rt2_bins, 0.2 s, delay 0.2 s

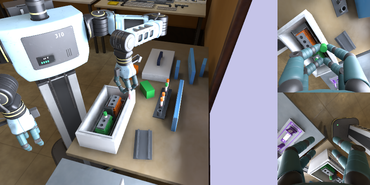R 362 -201 189, 0 0 -100, -100 6 0, 41, tips 19 -29 131, 19 29 131, -19 29 131, -19 -29 131. L 357 189 213, 0 1 -100, 99 16 1, 10, tips 19 13 131, 19 -14 130, -19 -7 128, -19 5 128. Base. Camera 878 -134 735, -60 45 -66, 60 80 0

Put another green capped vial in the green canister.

0 128 128 128 128 128 128 161 128 128 128 128 128 128 128 128 128 128 128 128 129 93 125 129 128 146 255 128 128 128 128 128 128 128 128 128 128 128 128 128 128 128
